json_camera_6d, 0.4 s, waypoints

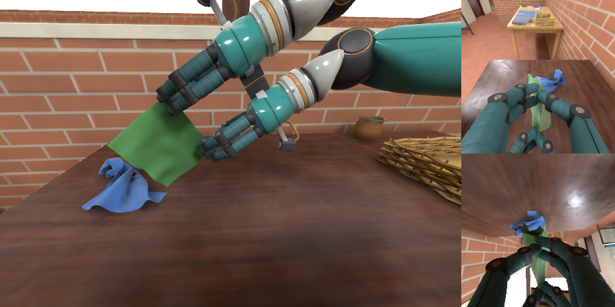R -38 -13 272, -83 49 26, -1 46 -89, 0, tips 0 -6 143, 12 7 145, -12 7 145. L -88 -80 234, -84 47 26, 1 -47 88, 0, tips 0 7 143, 12 -7 145, -12 -6 145. Base. Head 0 29. Camera 260, 0 -88 -48
{"right": {"position": [-0.038, -0.013, 0.272], "rotation": [0.552, 0.743, 0.378, -0.012, 0.460, -0.888], "gripper": 0.000, "thumb": [0.000, -0.006, 0.143], "index": [0.012, 0.007, 0.145], "middle": [-0.012, 0.007, 0.145]}, "left": {"position": [-0.088, -0.080, 0.234], "rotation": [-0.540, -0.745, -0.392, 0.007, -0.469, 0.883], "gripper": 0.000, "thumb": [0.000, 0.007, 0.143], "index": [0.012, -0.007, 0.145], "middle": [-0.012, -0.006, 0.145]}, "base": [0.000, 0.000, 0.000], "head": [0.000, 0.499]}

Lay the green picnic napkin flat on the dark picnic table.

{"right": {"position": [-0.042, -0.013, 0.273], "rotation": [0.507, 0.768, 0.391, -0.012, 0.460, -0.888], "gripper": 0.000, "thumb": [0.000, 0.001, 0.140], "index": [0.012, 0.000, 0.142], "middle": [-0.012, 0.000, 0.142]}, "left": {"position": [-0.089, -0.083, 0.232], "rotation": [-0.495, -0.768, -0.407, 0.006, -0.471, 0.882], "gripper": 0.000, "thumb": [0.000, 0.000, 0.140], "index": [0.012, 0.000, 0.142], "middle": [-0.012, 0.000, 0.142]}, "base": [0.000, 0.000, 0.000], "head": [0.000, 0.502]}
